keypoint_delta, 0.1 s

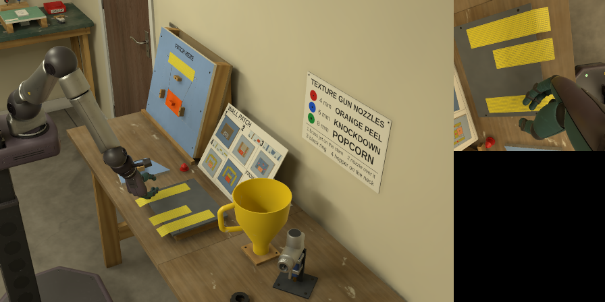R -259 1209 1707, 42 44 79, 5 86 -51, 22, tips 14 28 125, 23 66 125, 6 65 126, -10 41 66, -21 39 60. Base. Camera 1334, 0 53 85, 100 -1 0

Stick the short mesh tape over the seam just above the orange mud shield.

R467519441557497463541492474t500500500i500500500m500500500r500500499l500500500
